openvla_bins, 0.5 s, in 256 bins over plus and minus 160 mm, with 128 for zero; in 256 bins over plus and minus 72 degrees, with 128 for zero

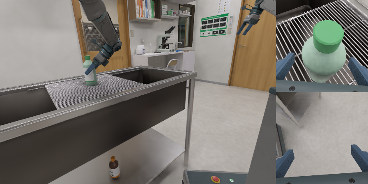R 775 -441 1009, -34 81 48, 28 -40 87, 110. L -278 -124 789, -69 69 21, -2 -32 95, 104. Camera 867, -6 -95 -32

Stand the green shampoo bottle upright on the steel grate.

128 128 128 128 128 128 255 182 94 118 128 127 128 242
